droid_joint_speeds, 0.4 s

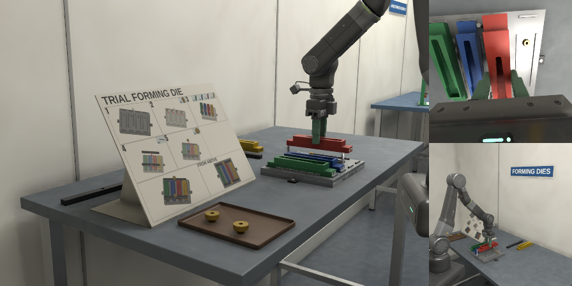R joints 19 28 106 0 45 2, 399 -186 94, 0 0 -100, -36 -93 0, 36. Torso joints 483. Base. Camera 390 1155 358, 24 -95 -21, -97 -24 0

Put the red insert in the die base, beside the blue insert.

[-0.01, 0.11, 0.06, 0.00, -0.17, 0.04, 1.00, 0.000, 0.000, 0.000, 0.000]
